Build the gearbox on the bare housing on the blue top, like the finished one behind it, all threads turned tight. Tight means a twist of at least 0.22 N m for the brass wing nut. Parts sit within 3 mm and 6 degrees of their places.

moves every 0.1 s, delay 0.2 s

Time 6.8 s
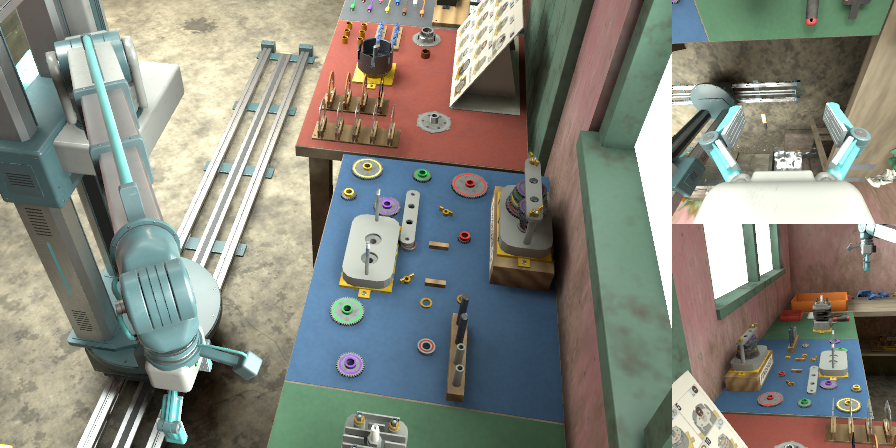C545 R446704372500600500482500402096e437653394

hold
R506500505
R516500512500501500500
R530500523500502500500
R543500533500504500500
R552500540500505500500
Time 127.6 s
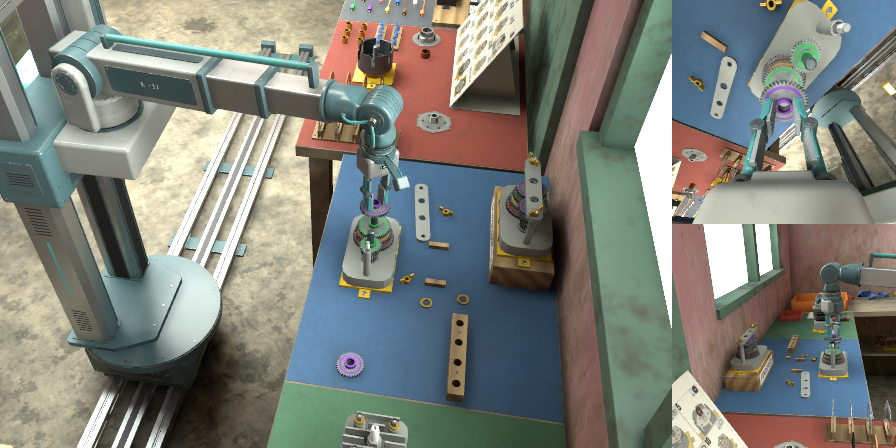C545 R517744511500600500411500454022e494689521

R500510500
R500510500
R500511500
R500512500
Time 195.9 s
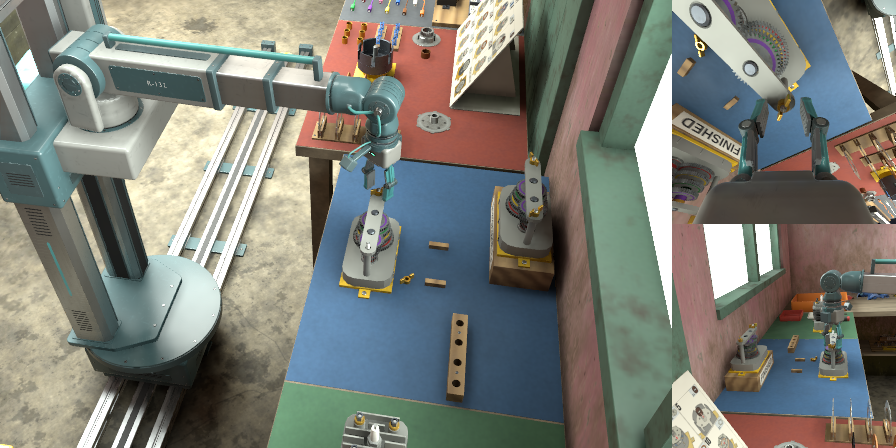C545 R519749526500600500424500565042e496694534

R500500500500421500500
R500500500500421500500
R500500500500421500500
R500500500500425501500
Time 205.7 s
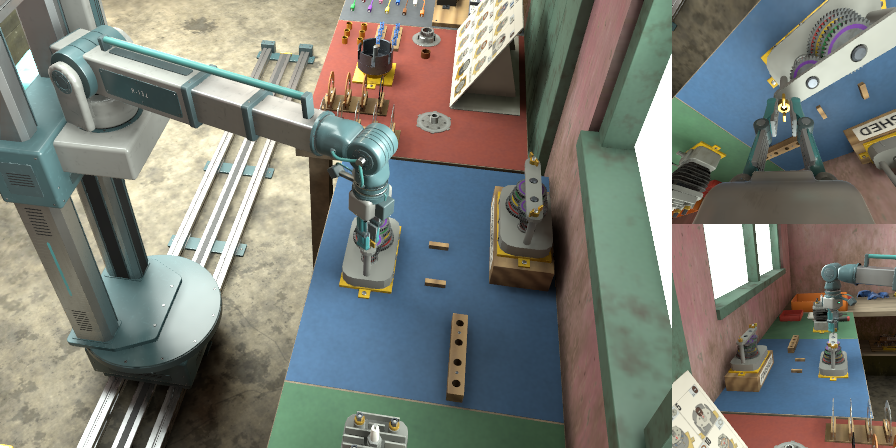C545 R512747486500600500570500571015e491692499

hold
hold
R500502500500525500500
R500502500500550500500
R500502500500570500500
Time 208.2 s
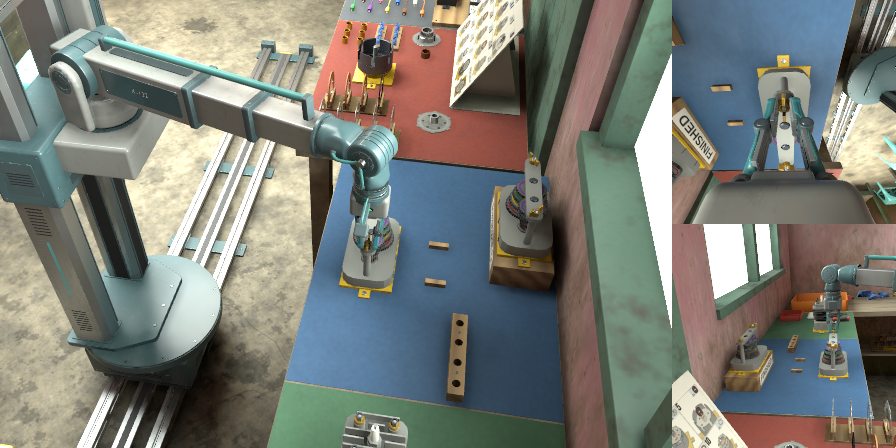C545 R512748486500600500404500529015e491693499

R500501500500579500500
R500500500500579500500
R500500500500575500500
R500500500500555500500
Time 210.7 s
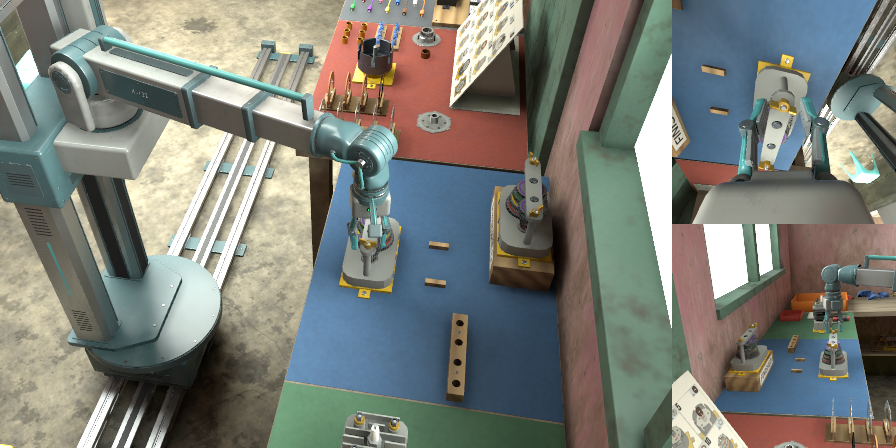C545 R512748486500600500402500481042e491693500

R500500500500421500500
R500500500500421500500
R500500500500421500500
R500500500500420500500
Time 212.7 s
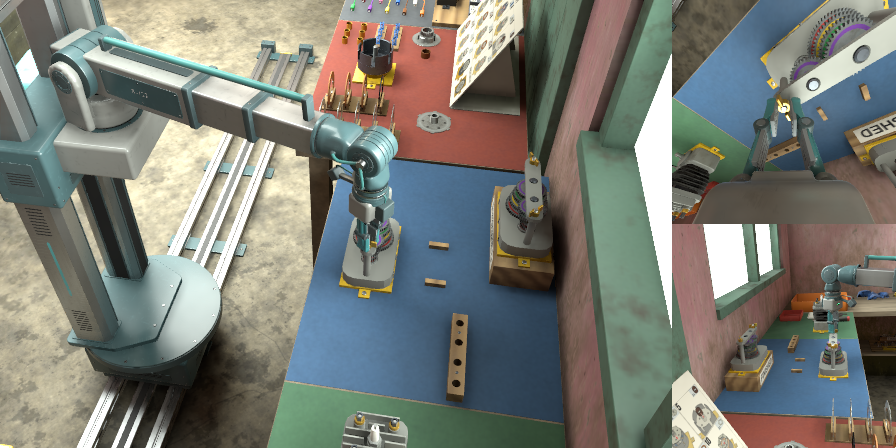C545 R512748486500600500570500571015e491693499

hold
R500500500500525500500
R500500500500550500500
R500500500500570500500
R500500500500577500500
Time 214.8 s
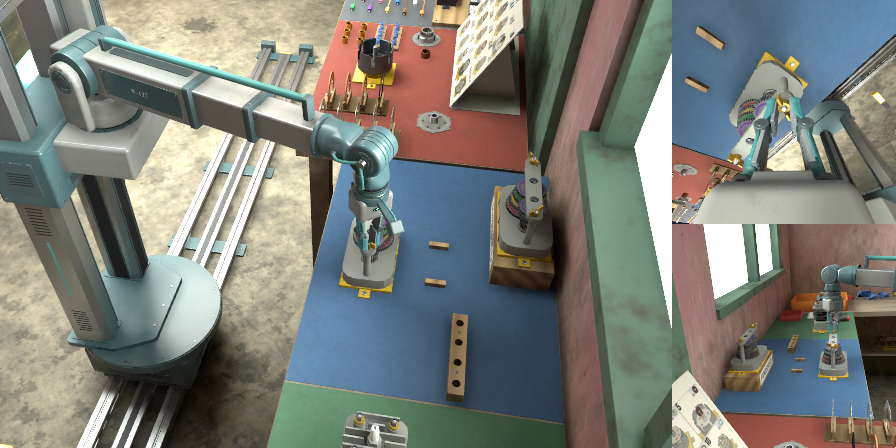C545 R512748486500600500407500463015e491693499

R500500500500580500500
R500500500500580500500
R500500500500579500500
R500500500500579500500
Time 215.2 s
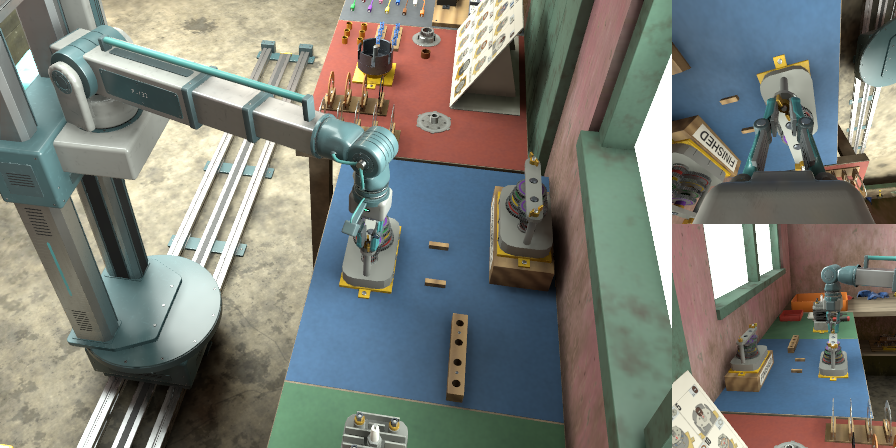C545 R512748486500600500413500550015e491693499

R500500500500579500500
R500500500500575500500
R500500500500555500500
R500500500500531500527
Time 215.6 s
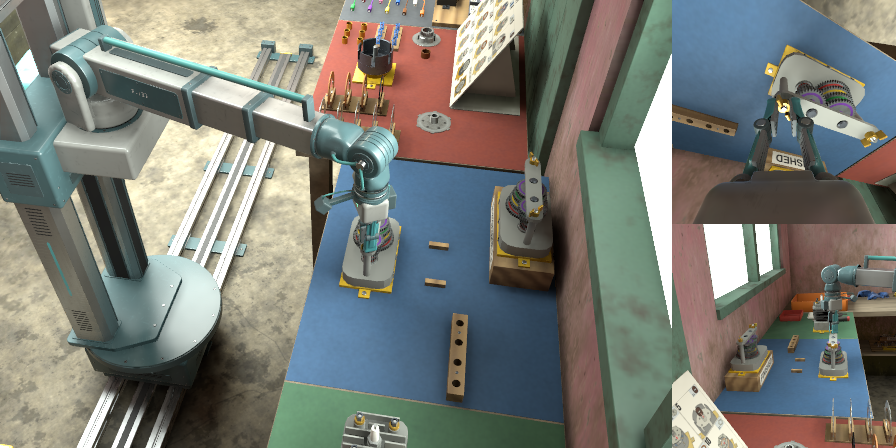C545 R512748486500600500485499599015e491693499

hold
hold
hold
hold
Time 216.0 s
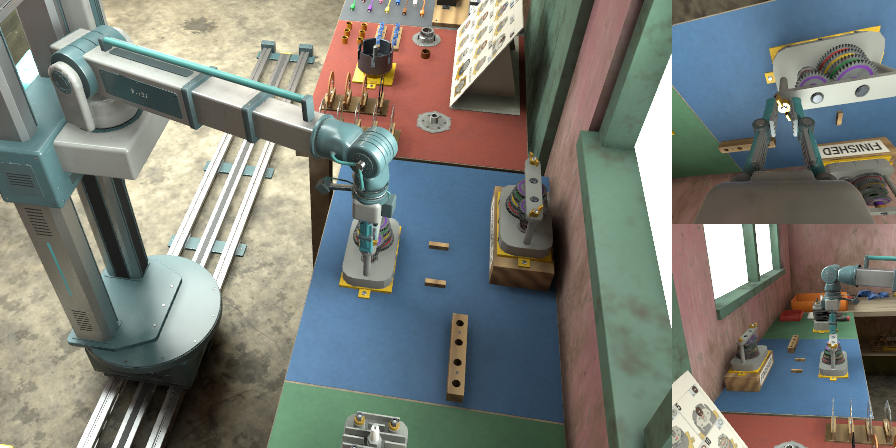C545 R512748486500600501532499595021e491693499

hold
hold
hold
R500500500500475500500
R500500500500450500500
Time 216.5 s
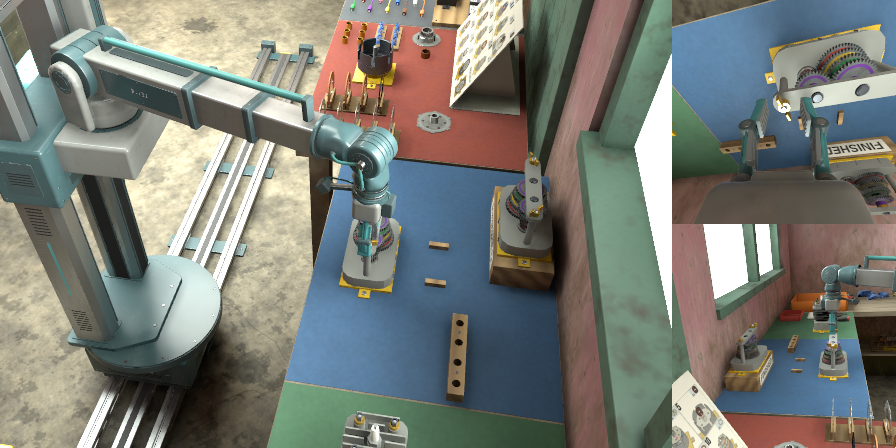C545 R512748486500600501533499594042e491693499

R500500500500430500500
R500500500500424500500
R500500500500422500500
R500500500500421500500
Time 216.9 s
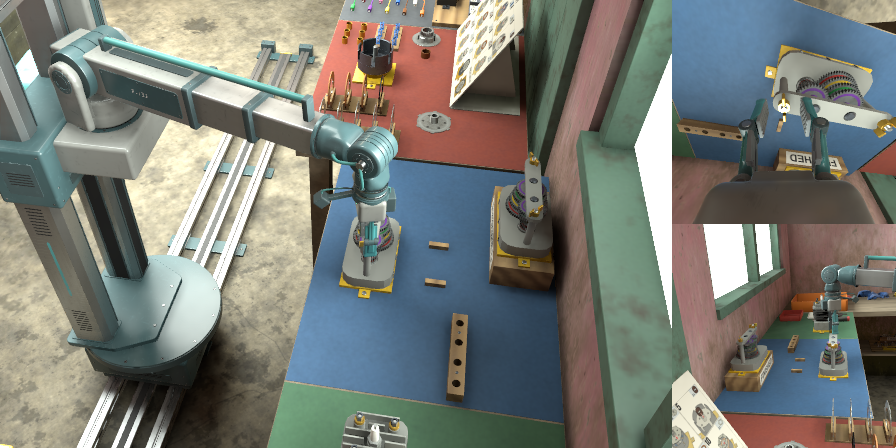C545 R512748486500600500480500598042e491693499

R500500500500421500500
R500500500500421500500
R500500500500421500500
R500500500500420500500
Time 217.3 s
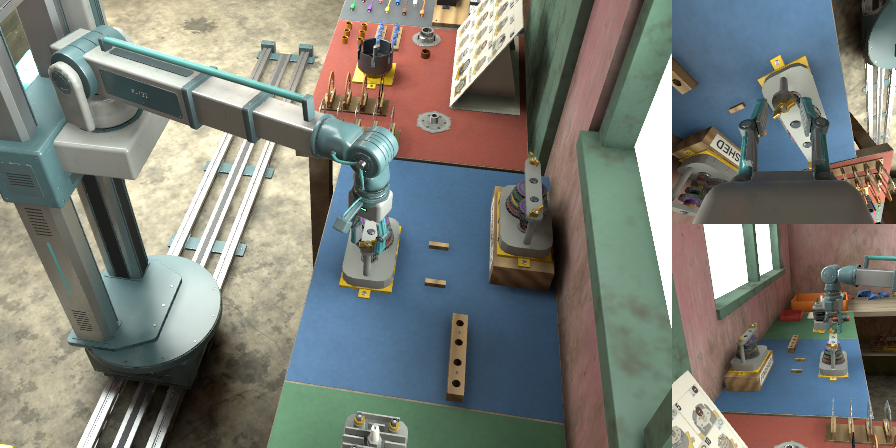C545 R512748486500600500411500546042e491693499

R500500500500420500500
R500500500500420500500
R500500500500421500500
R500500500500421500500
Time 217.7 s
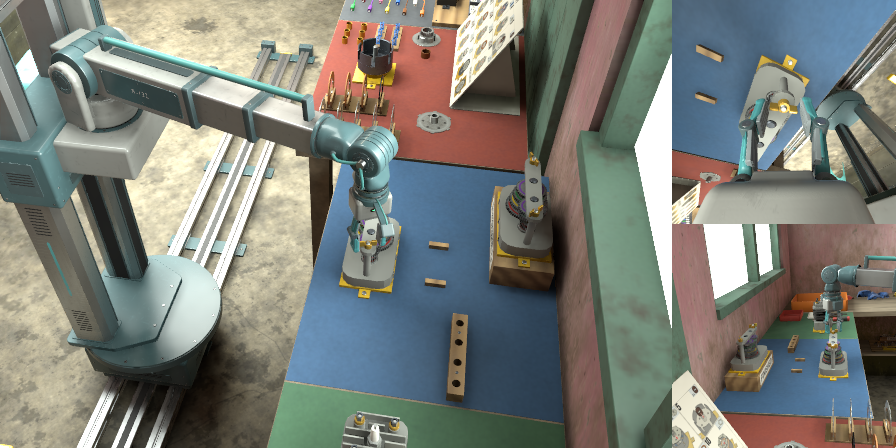C545 R512748486500600500409500459042e491693500

R500500500500421500500
R500500500500421500500
R500500500500421500500
R500500500500421500500
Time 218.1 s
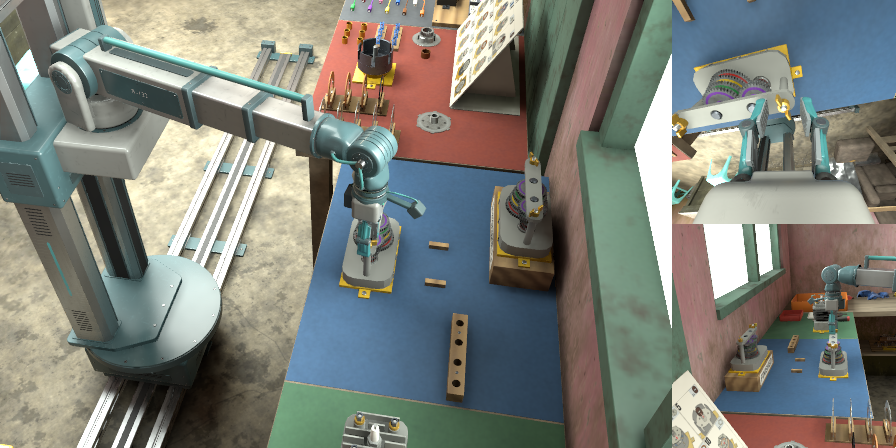C545 R512748486500600500475500403042e491693500

R500500500500421500500
R500500500500421500500
R500500500500421500500
R500500500500420500500
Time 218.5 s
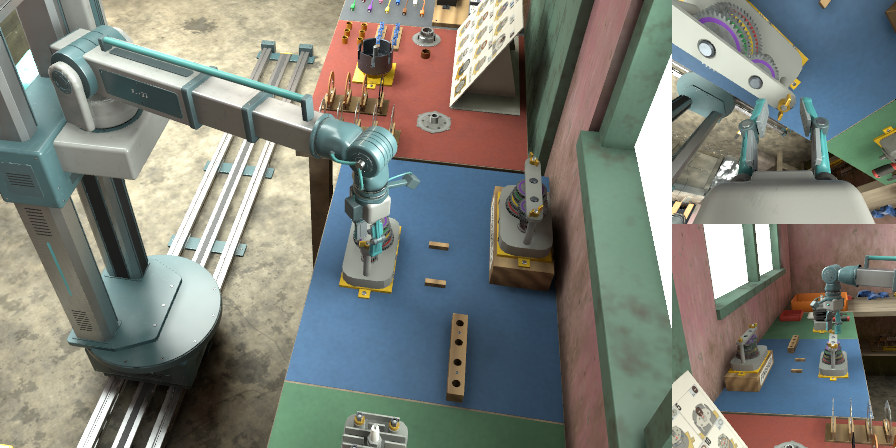C545 R512748486500600500560500420042e491693499

R500500500500420500500
R500500500500421500500
R500500500500421500500
R500500500500425500465
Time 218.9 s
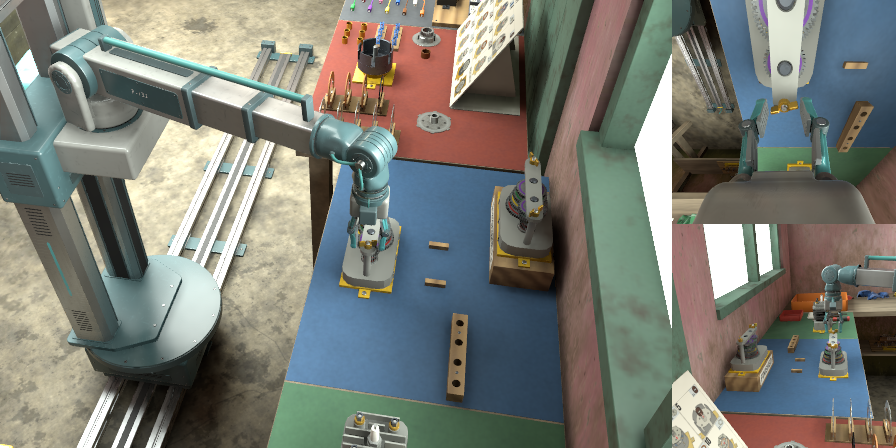C545 R512748486500600500600500498042e491693499

R500500500500446500500
R500500500500470500500
hold
R500500500
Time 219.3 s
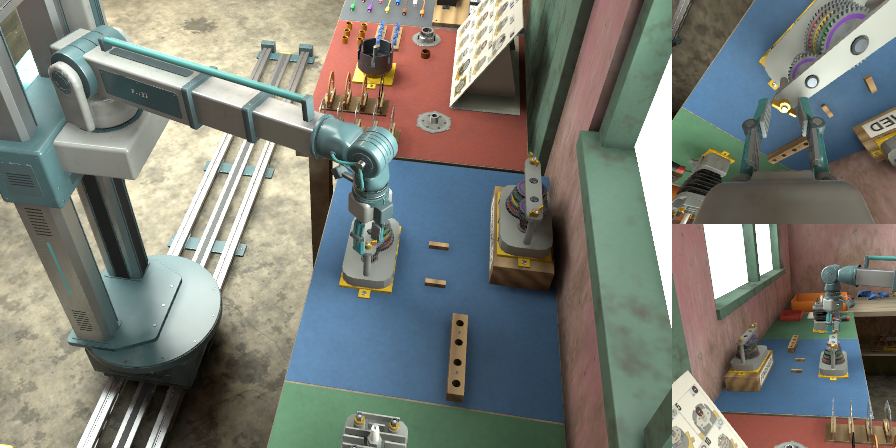C545 R512748486500600500574500567031e491693499

hold
hold
hold
hold
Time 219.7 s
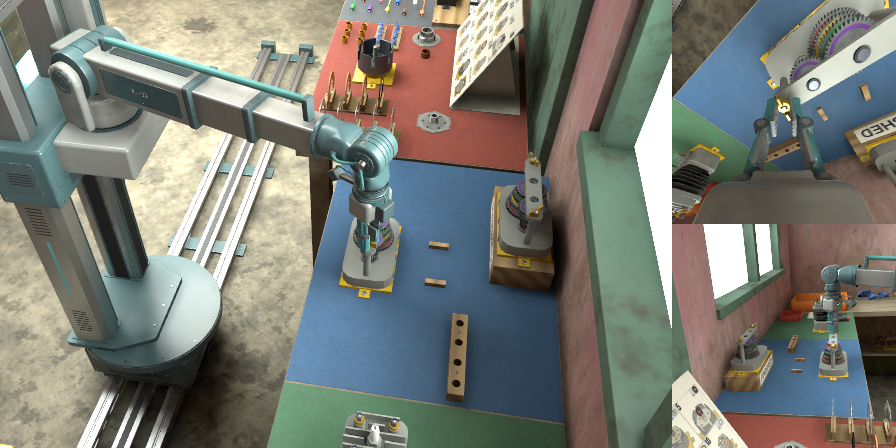C545 R512748486500600500570500571015e491693499

R500500500500525500500
R500500500500550500500
R500500500500569500500
R500500500500576500500
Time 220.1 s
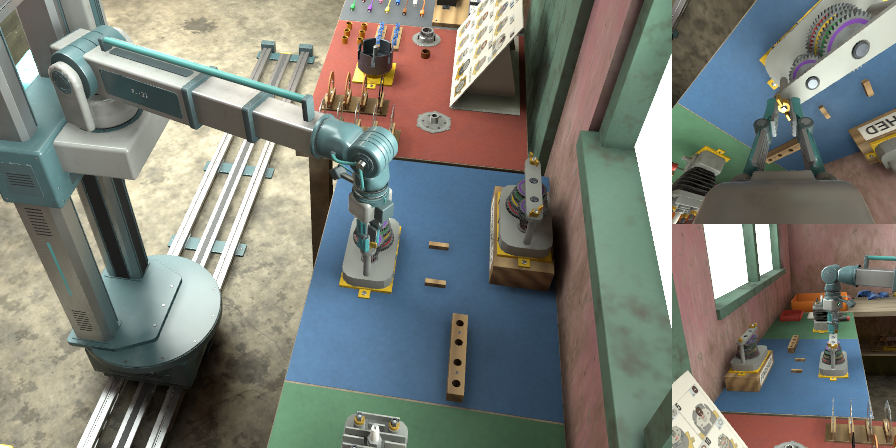C545 R512748486500600500579500562015e491693499

R500500500500578500500
R500500500500579500500
R500500500500579500500
R500500500500580500500
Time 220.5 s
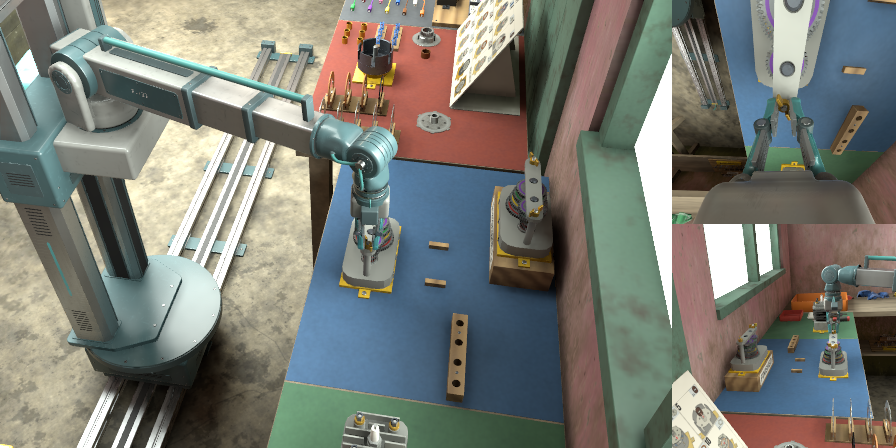C545 R512748486500600500598500482015e491693499

R500500500500580500500
R500500500500579500500
R500500500500579500500
R500500500500579500500
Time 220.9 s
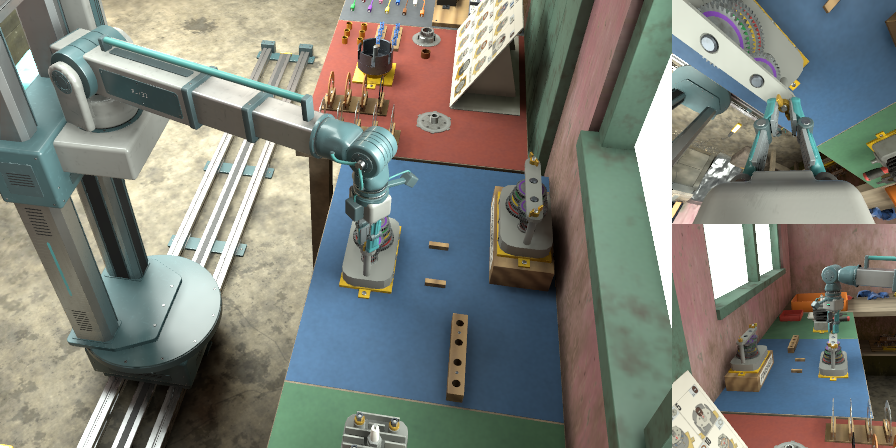C545 R512748486500600500547500412015e491693499

R500500500500580500500
R500500500500580500500
R500500500500579500500
R500500500500579500500
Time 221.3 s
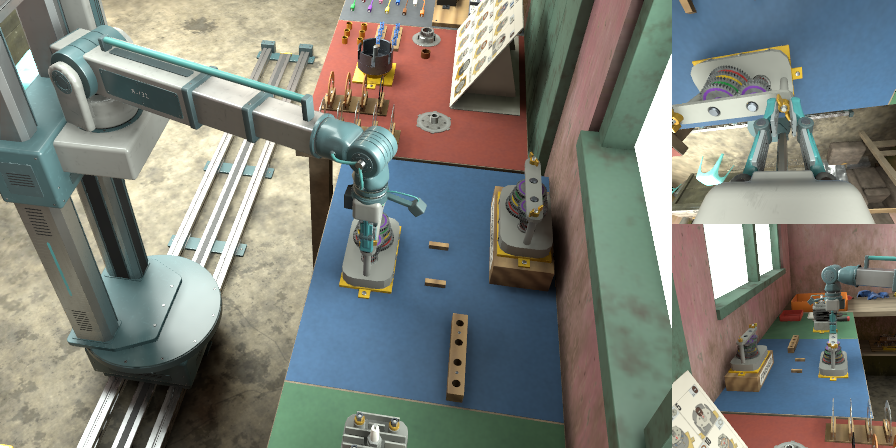C545 R512748486500600500460500408014e491693500

R500500500500579500500
R500500500500579500500
R500500500500579500500
R500500500500580500500
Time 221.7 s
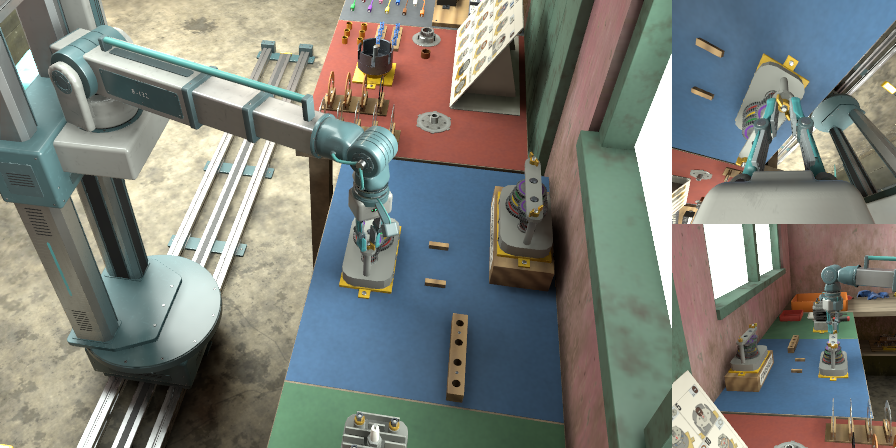C545 R512748486500600500403500474014e491693500

R500500500500580500500
R500500500500580500500
R500500500500579500500
R500500500500579500500
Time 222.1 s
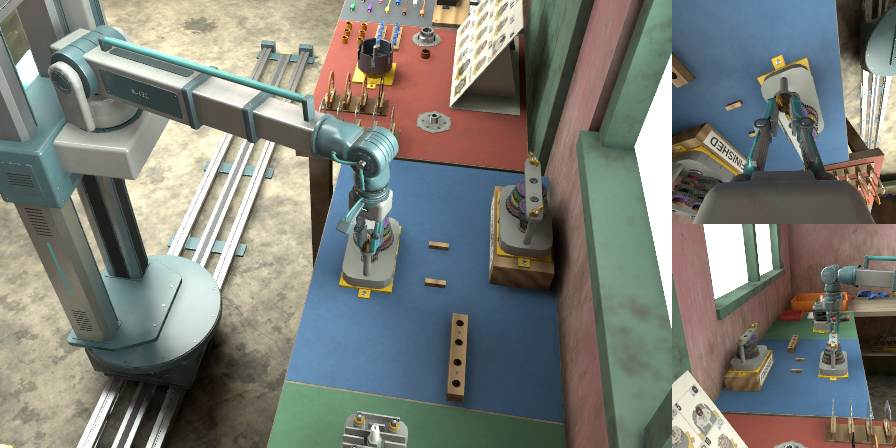C545 R512748486500600500420500559014e491693500

R500500500500579500500
R500500500500575500500
R500500500500555500500
R500500500500531500527
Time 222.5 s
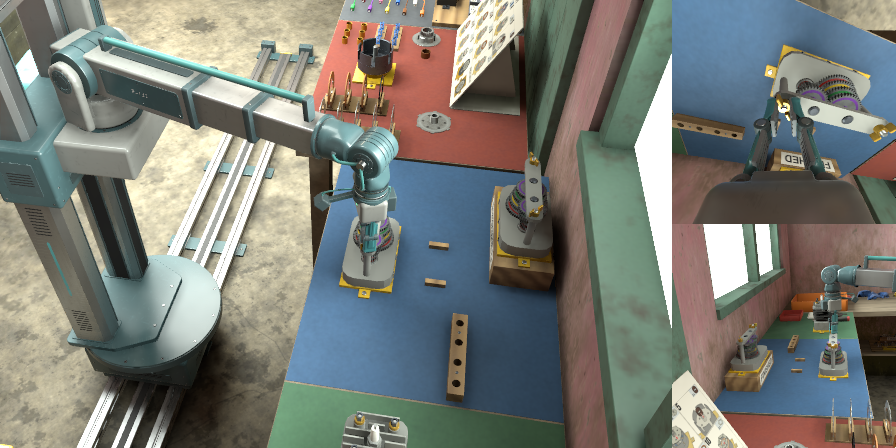C545 R512749486500600500496500600014e491693499

hold
hold
hold
hold
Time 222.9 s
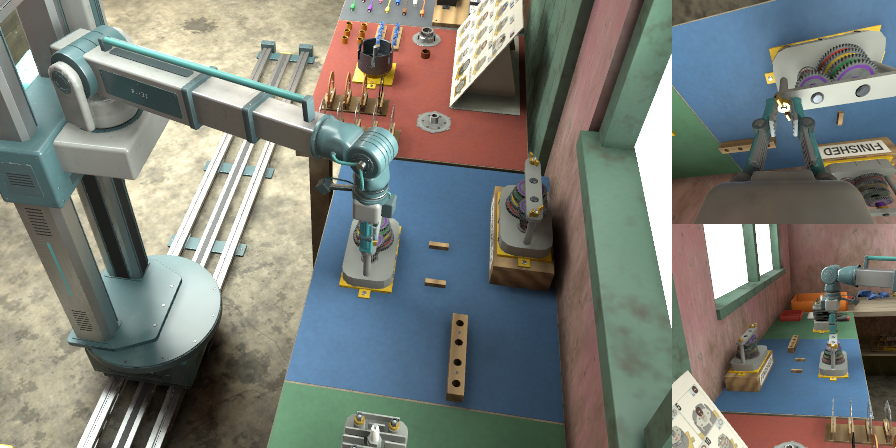C545 R512749486500600500533500594022e491693499

hold
hold
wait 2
R500500500500475500500
R500500500500450500500
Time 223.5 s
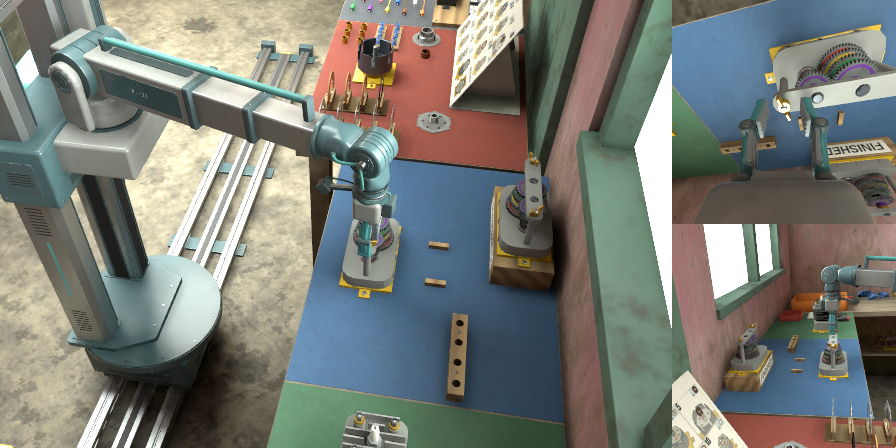C545 R512749486500600500533500594042e491693499

R500500500500430500500
R500500500500424500500
R500500500500422500500
R500500500500421500500
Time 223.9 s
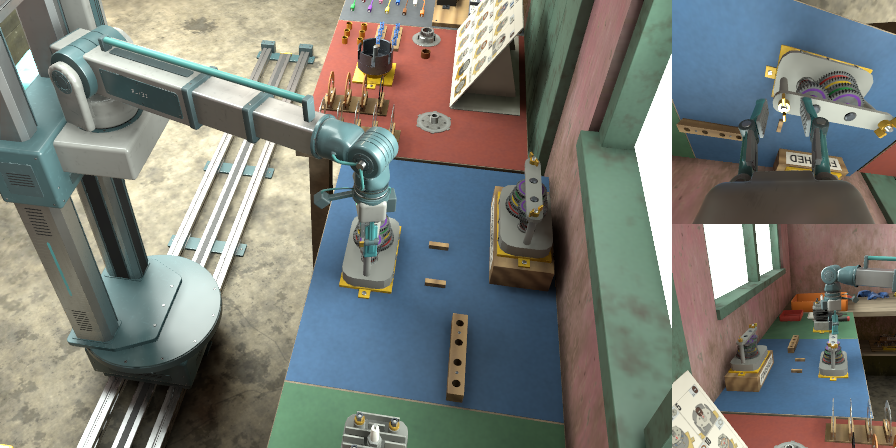C545 R512749486500600500480500598042e491693499

R500500500500421500500
R500500500500421500500
R500500500500421500500
R500500500500420500500
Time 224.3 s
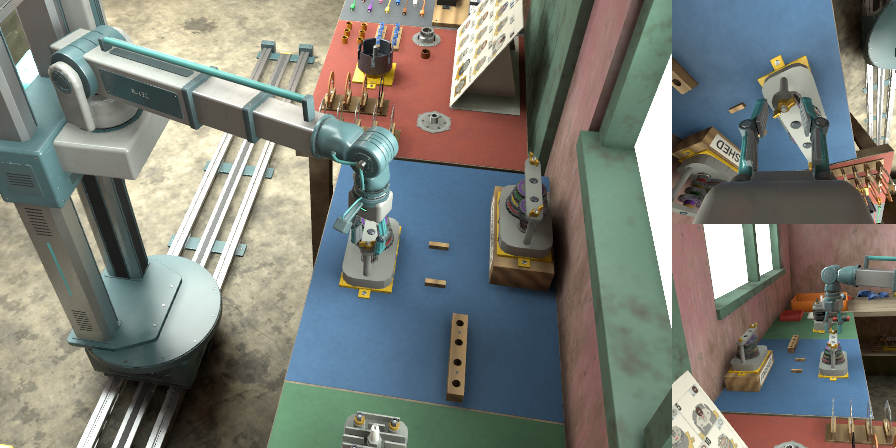C545 R512749486500600500411500546042e491693500

R500500500501420500500
R500500500501421500500
R500500500500421500500
R500500500500421500500
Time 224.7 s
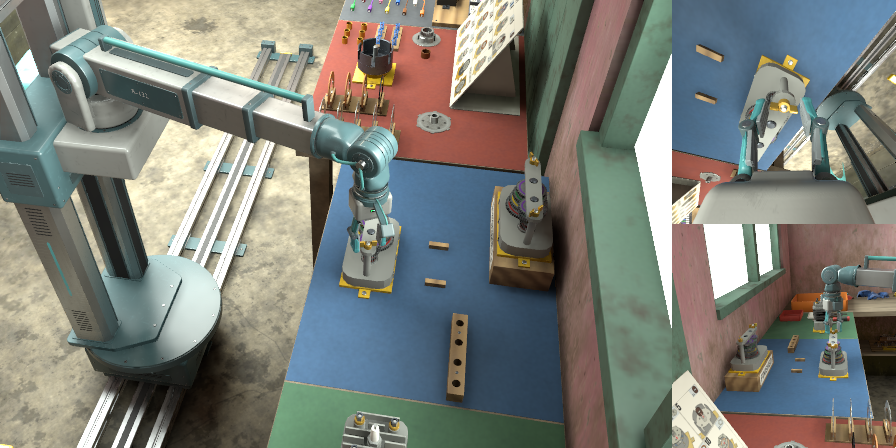C545 R512748486500600500409500459042e491693500

R500500500500421500500
R500500500500421500500
R500500500500421500500
R500500500500420500500
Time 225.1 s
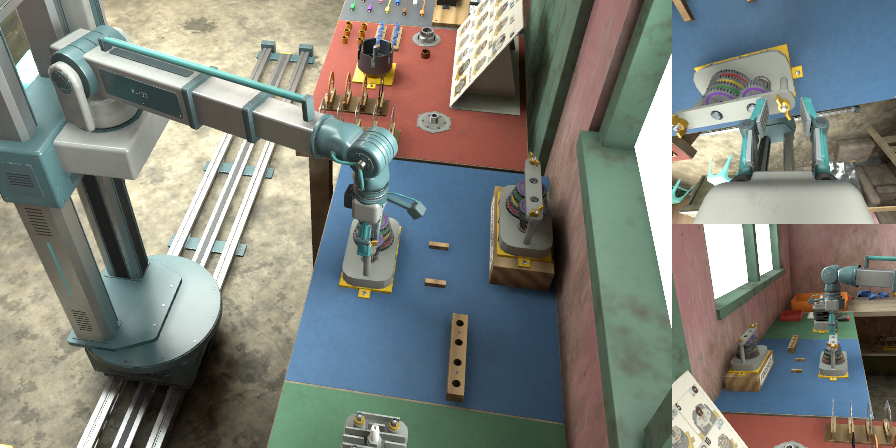C545 R512748486500600500475500403042e491693499

R500500500500420500500
R500500500500421500500
R500500500500421500500
R500500500500421500500
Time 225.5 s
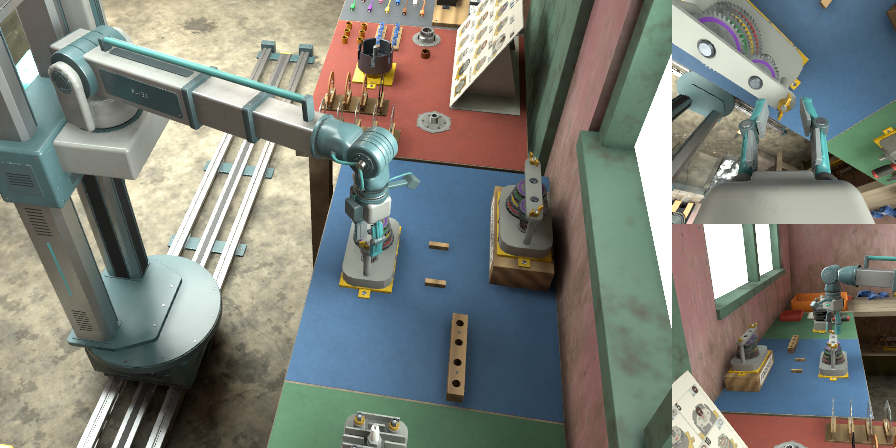C545 R512749486500600500560500420042e491693499

R500500500500421500500
R500500500500421500500
R500500500500421500500
R500500500500425500465
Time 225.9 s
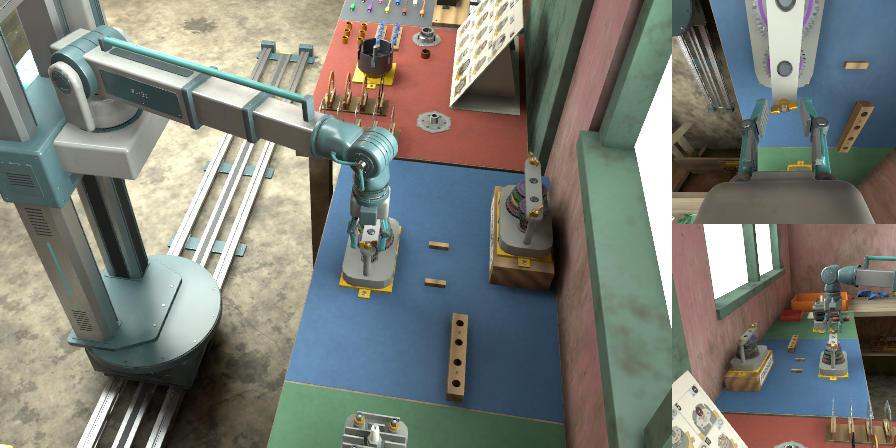C545 R512748486500600500600500497042e491693499

R500500500500446500500
R500500500500469500500
hold
hold
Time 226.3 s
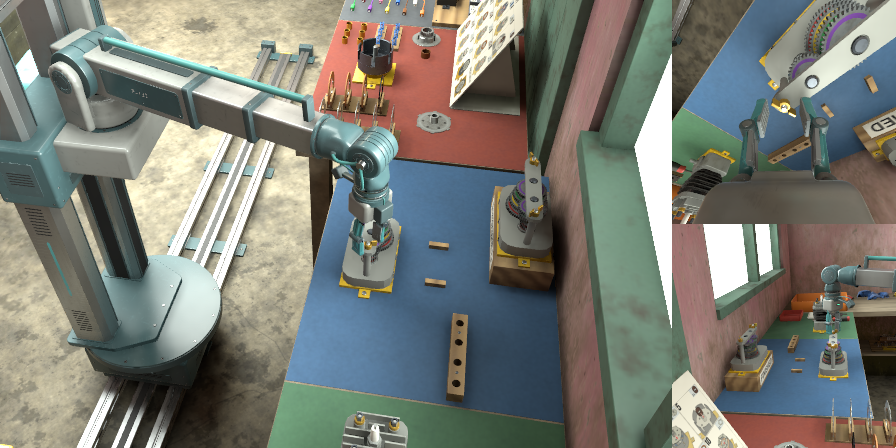C545 R512748486500600500574500567037e491693499

hold
hold
hold
hold
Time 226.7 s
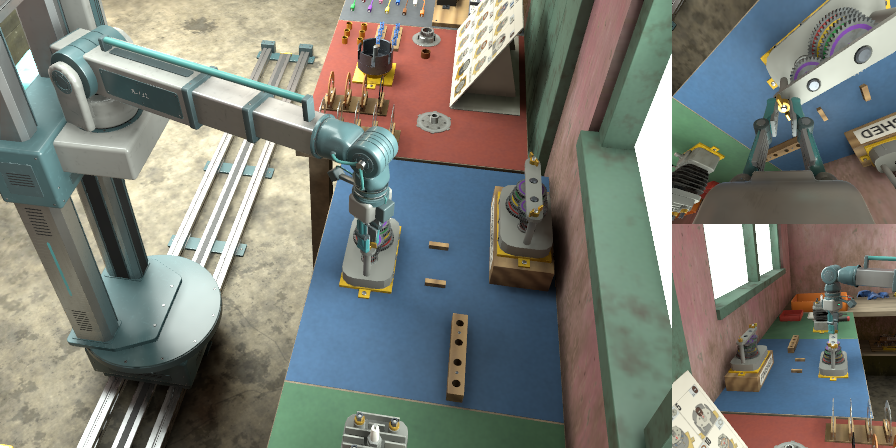C545 R512748486500600500570500572015e491693499

R500500500500524500500
R500500500500547500500
R500500500500565500500
R500500500500571500500
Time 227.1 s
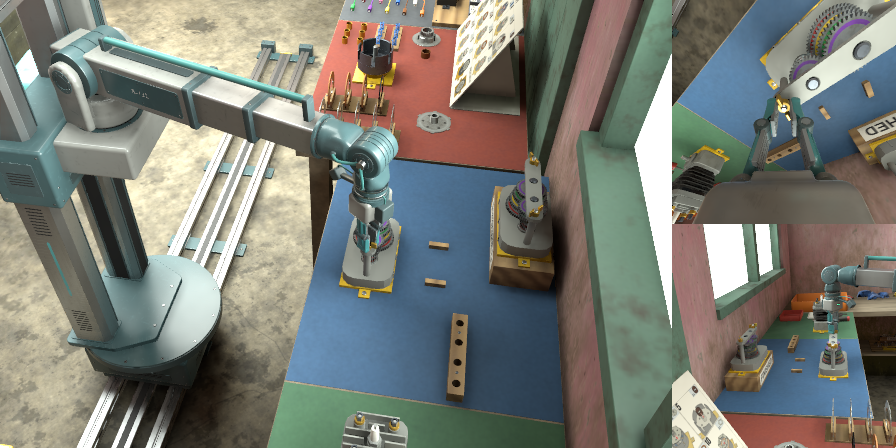C545 R512748486500600500578500563015e491693499

R500500500500573500500
R500500500500574500500
R500500500500574500500
R500500500500574500500
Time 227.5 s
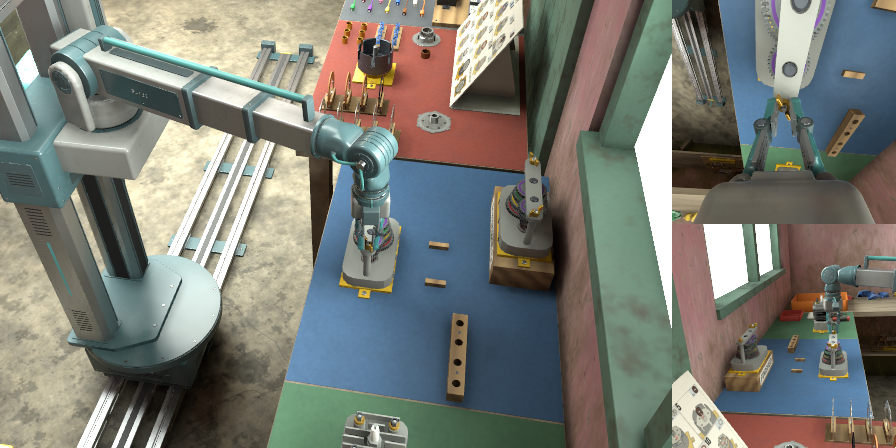C545 R512749486500600500599500488015e491693499

R500500500500574500500
R500500500500574500500
R500500500500573500500
R500501500500573500500
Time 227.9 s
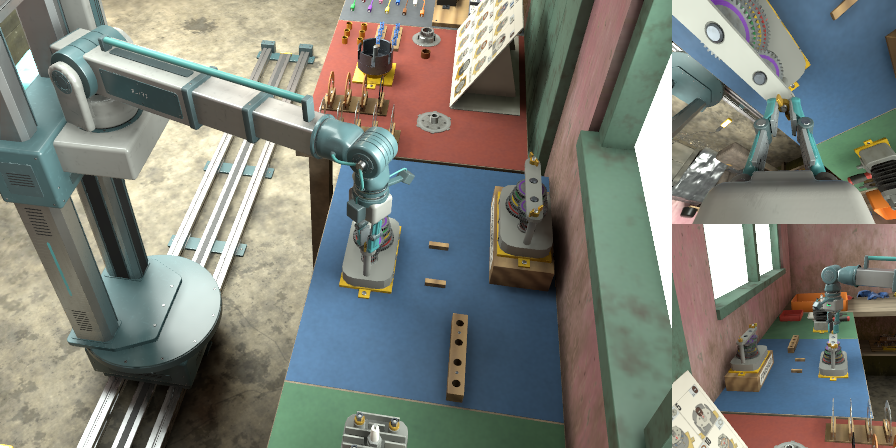C545 R512749486500600500558500418015e491693499

R500501500500574500500
R500501500500574500500
R500501500500574500500
R500501500500574500500
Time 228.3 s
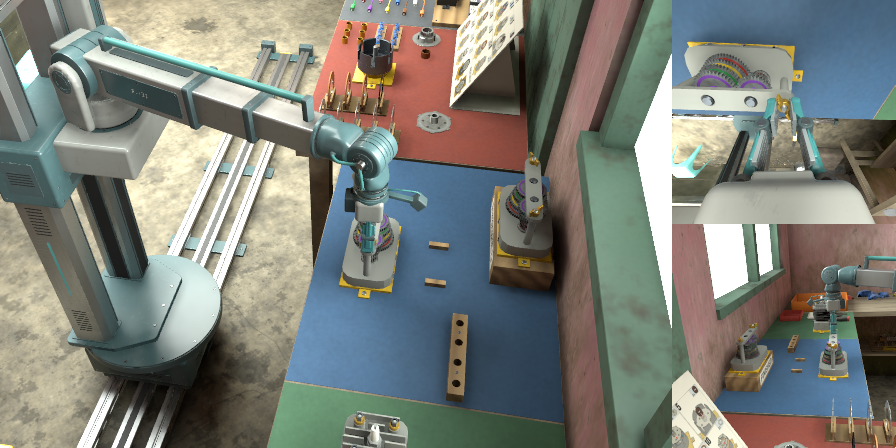C545 R512749486500600500478500402015e491693499

R500501500500574501500
R500501500500574500500
R500501500500574500500
R500501500500574500500
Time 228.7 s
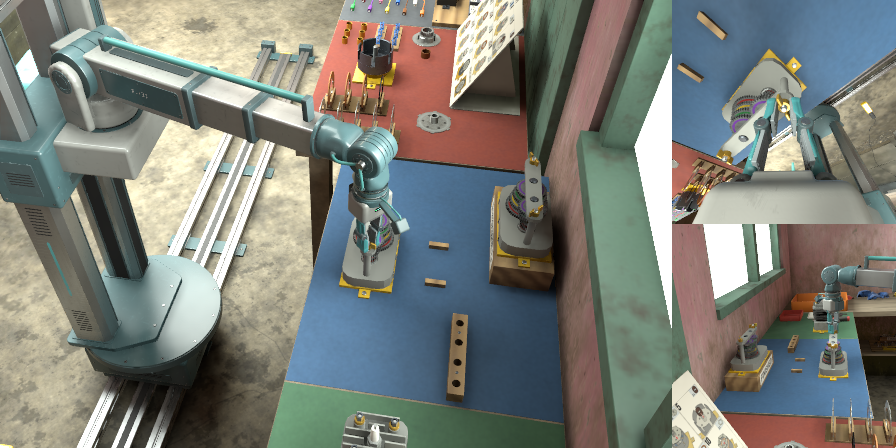C545 R512749486500600500413500451015e491693499

R500501500500573500500
R500501500500573500500
R500501500500574500500
R500501500500574500500
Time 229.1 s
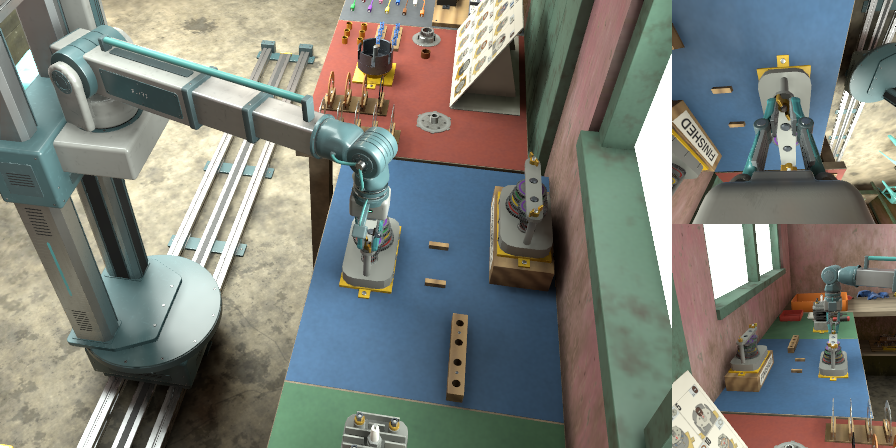C545 R512749486500600500405500531015e491693499

R500501500500574500500
R500501500500574500500
R500501500500574500500
R500501500500570500500
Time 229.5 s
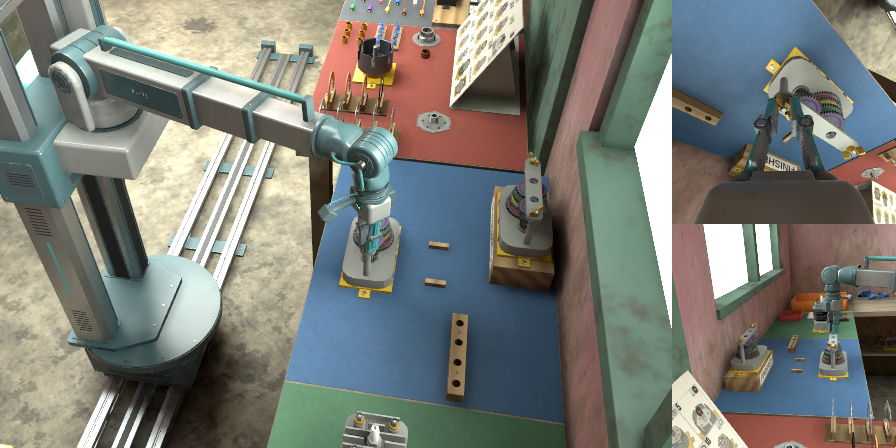C545 R512749486500600500459500591015e491693499

R500501500500550500500
R500501500500528500527
hold
hold
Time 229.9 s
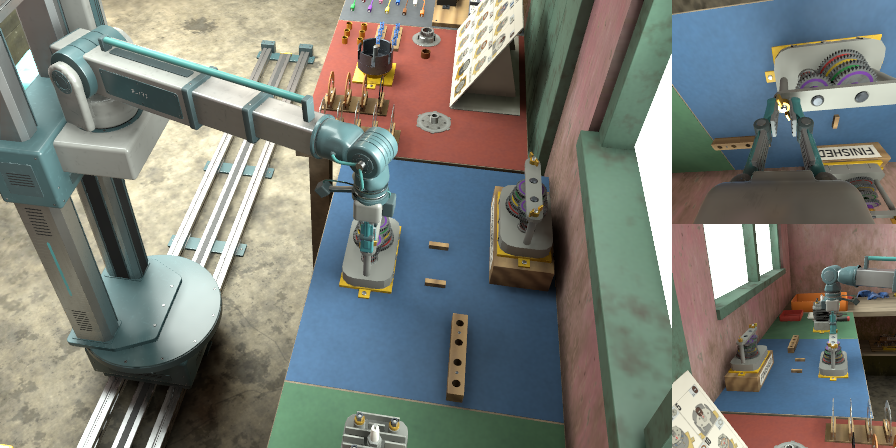C545 R512749486500600500529500596015e491694499

R500500500500501500500
hold
hold
hold
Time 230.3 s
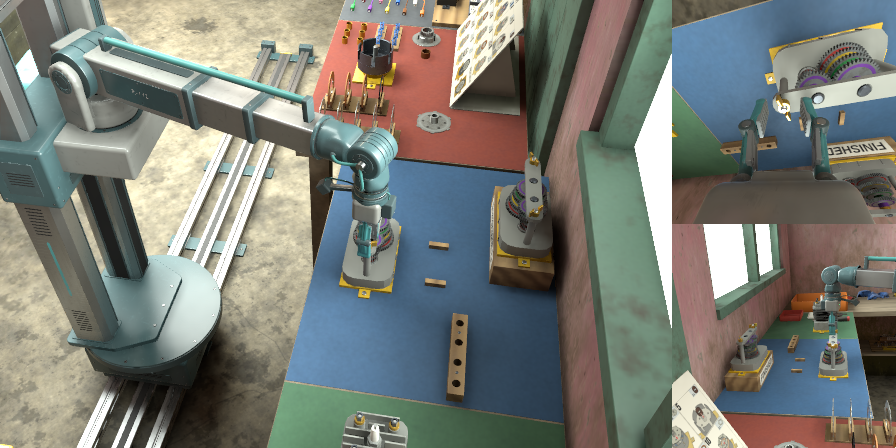C545 R512749486500600500534500594042e491694499

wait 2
R500500500500475500500
R500500500500450500500
R500500500500430500500
R500500500500424500500
R500500500500422500500
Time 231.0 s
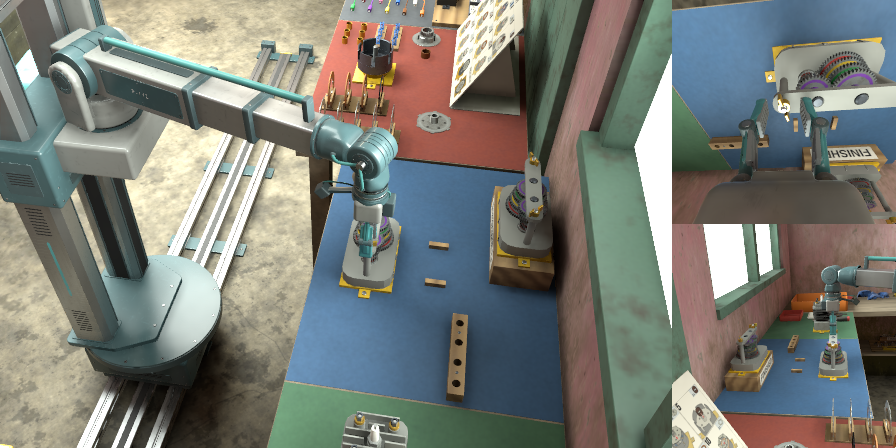C545 R512749486500600500513500599042e491694499

R500500500500421500500
R500500500500421500500
R500500500500421500500
R500500500500421500500
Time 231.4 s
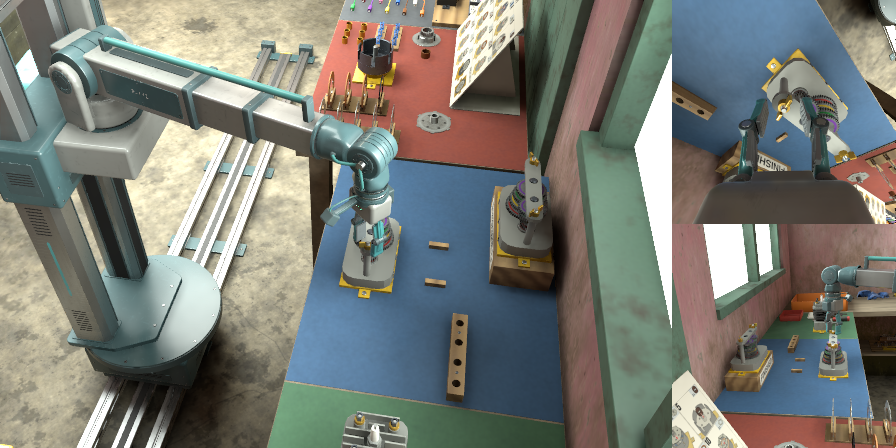C545 R512749486500600500433500574042e491694500

R500500500500421500500
R500500500500421500500
R500500500500425501500
R500500500500446501500
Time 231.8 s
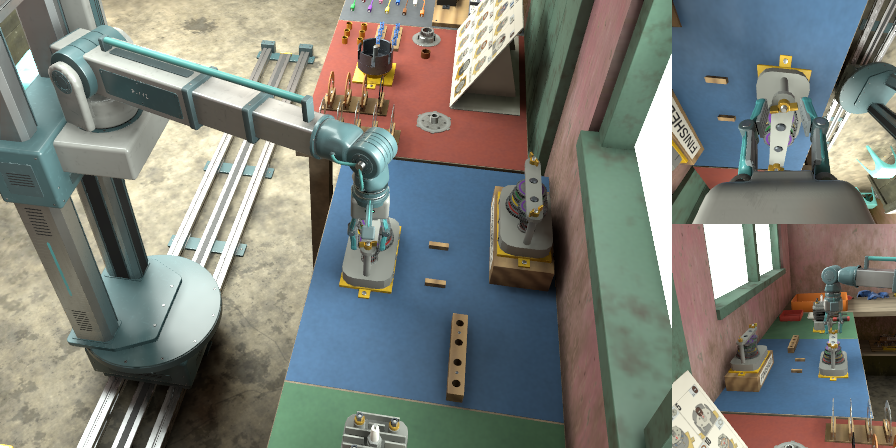C545 R512749486500600500400500493042e491694500

R500500500500470500500
hold
R500500500500497500500
hold
